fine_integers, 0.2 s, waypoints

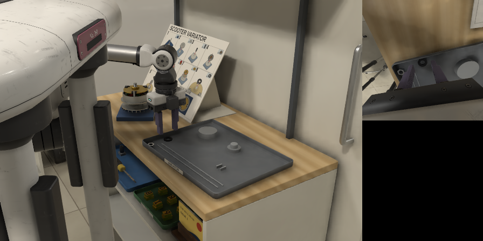R 571 -246 43, 0 -1 -100, 62 -79 1, 43. Base. Camera -541 -380 558, 91 8 -40, 8 -100 -1
57096,-24593,4289,29623,10223,-47,4302,0,0,0

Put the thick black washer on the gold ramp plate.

56958,-24687,2555,29629,10218,-52,3902,-11,1,1
